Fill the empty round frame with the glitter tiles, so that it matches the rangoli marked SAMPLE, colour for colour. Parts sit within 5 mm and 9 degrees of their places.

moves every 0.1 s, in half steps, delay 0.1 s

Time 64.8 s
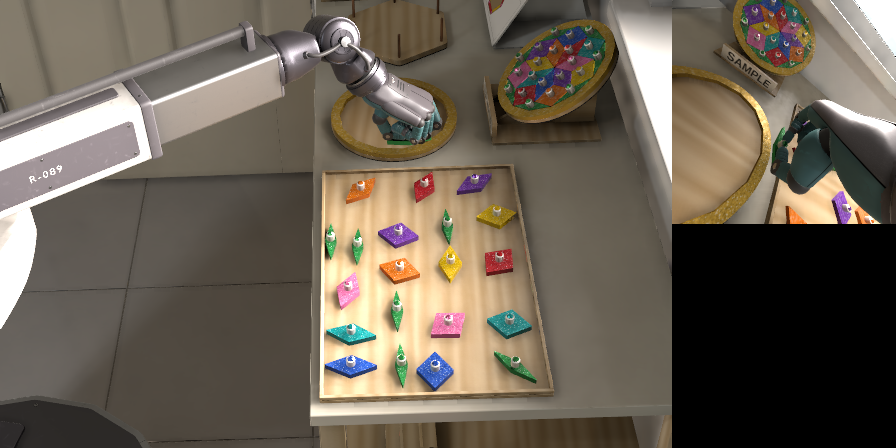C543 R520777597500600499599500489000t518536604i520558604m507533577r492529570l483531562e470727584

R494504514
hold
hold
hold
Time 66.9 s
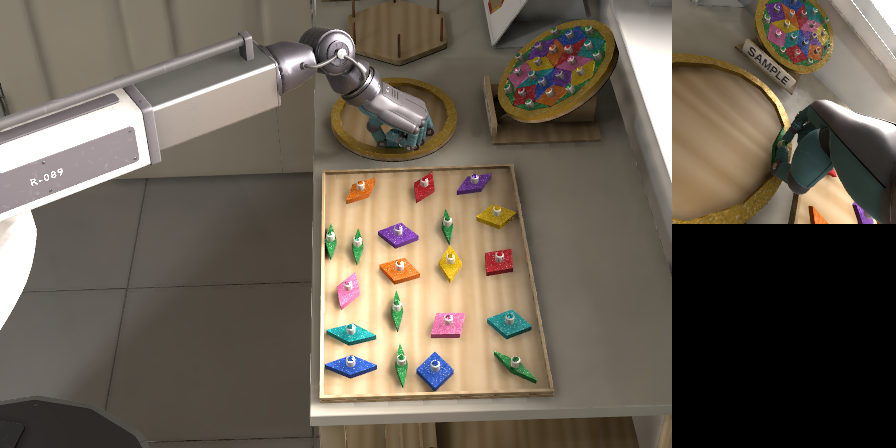C543 R518784600500600500600500495000t518536604i519559604m507533577r492529570l483531562e469732585

Rt500499500r500499500
Rt500498500i500501500r500499500
Rt500496500i500503501
Rt500493501i499507501m500501503r500501502l500500502
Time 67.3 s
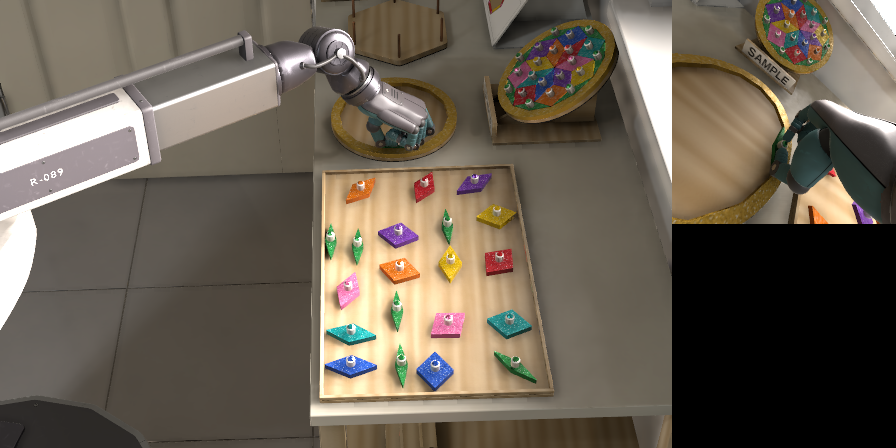C543 R518784600500600500600500495000t518534604i519560604m507533577r492529570l483531562e469732585

R502496498t500495501m500502506r500501503
R502484498t500498499m500502507l500500502
R502472496t499500499i499501500m500502506r499501503l500501502
R504470490500496500500t499501499r499502505l500502506
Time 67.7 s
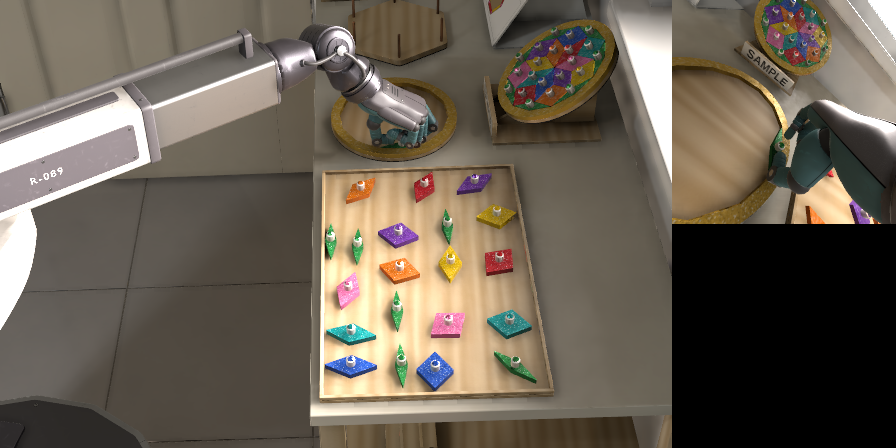C543 R518782600500600500600500495007t518528604i518567605m507535584r492530573l482531564e469731585

R508476480500492500500l500502506
R513488462500488500500l500501502
R519496442500484500500m499500501l500500502
R524498423500480500500
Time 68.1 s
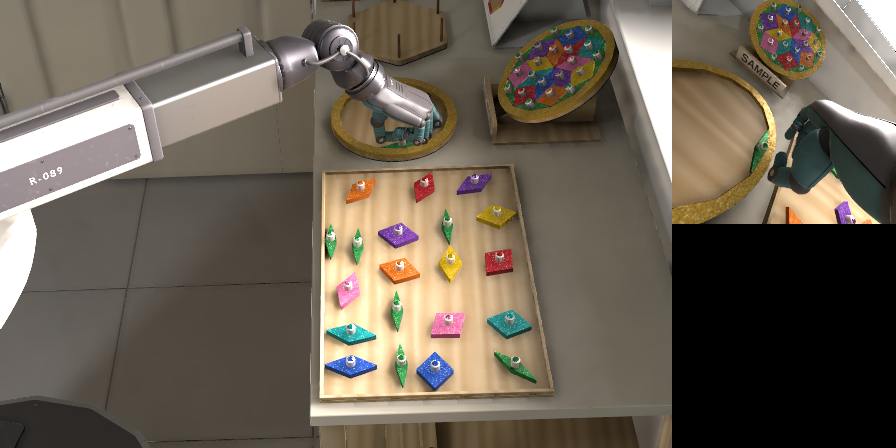C543 R520778595500600500600500501007t517529604i518567605m507536586r491532578l482532569e470727581

R528498411500480500500
R530500405500482500500
R530500405500482500500
R530500407500482500500
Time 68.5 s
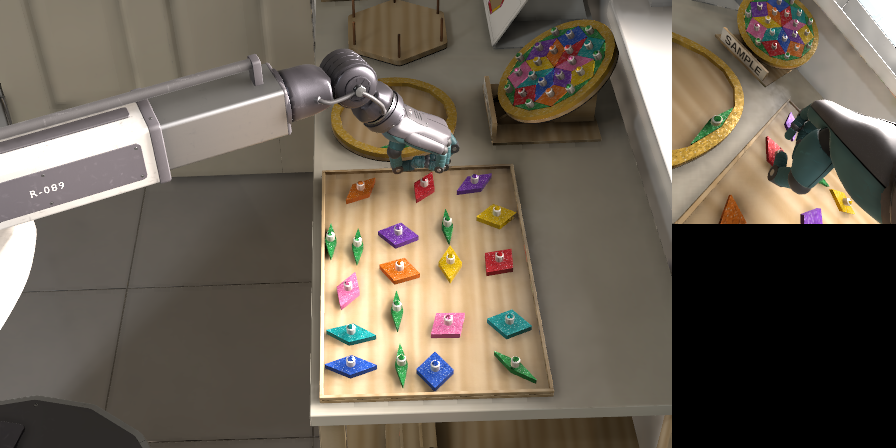C543 R525778577500600500599500515007t517529604i518567605m506536587r491532578l482532570e475727563

R530500409500482500500
R526508417500480500500
R522514431500482500500
R517512452500486500500
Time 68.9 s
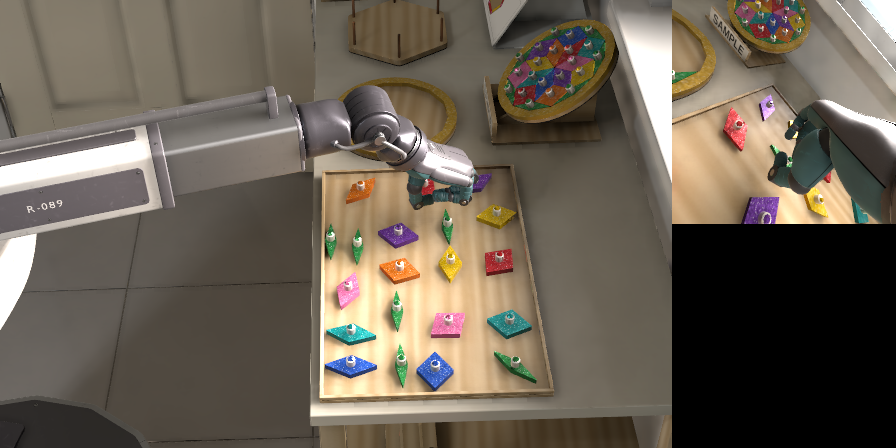C543 R531779559500600500596500529007t517529604i518567605m506536587r491532578l482532570e481728544

R509508470500490500500
R504504486
hold
R500500498
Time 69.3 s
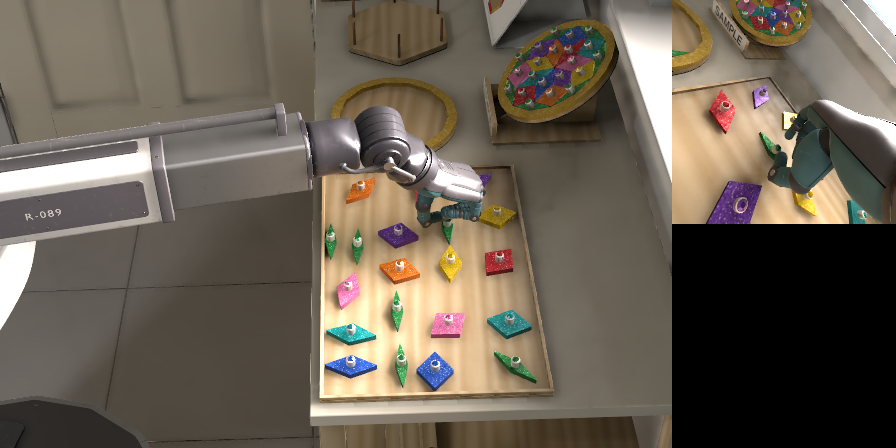C543 R533781554500600500594500535007t517529604i518567605m506536587r491532578l482532570e483729537

hold
R500502498t500502500i500498500
R500512500t500505500i500495499
R500520500
R500520500i501495499
R500514500i501495499
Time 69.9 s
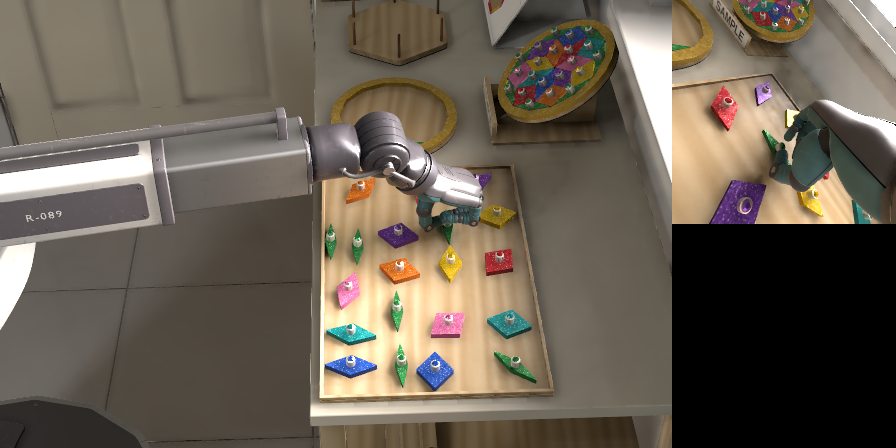C543 R532783554500600500594500535001t517533604i518563604m506536587r491532578l482532570e483731537

Rt500501500
Rt500502500i500496499
Rt500499500i500499500
Rt500501499i500498499m500499497r500499497l501500499
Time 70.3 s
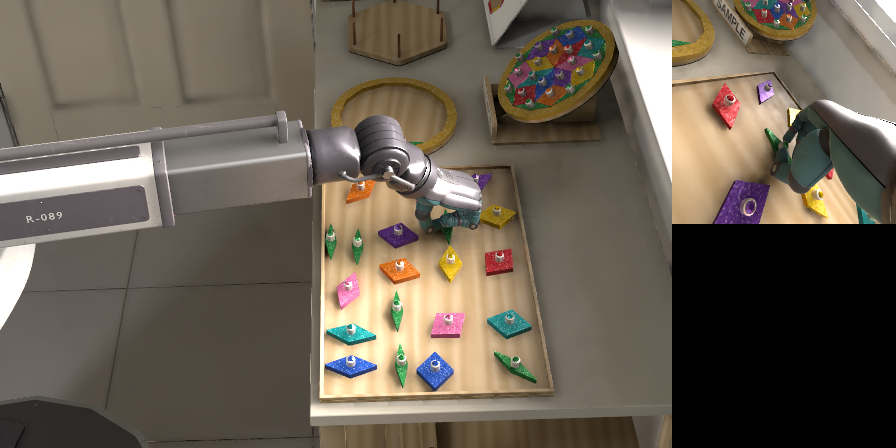C543 R532785554500600500594500535000t517535604i519559604m506536587r491532578l482532570e483733537

Rm501498496r500499496l501499497
Rt501503499i501497499m501498496l501499496
R502496498m500498496r500499496l501499496
R502484498m500499496r500499496
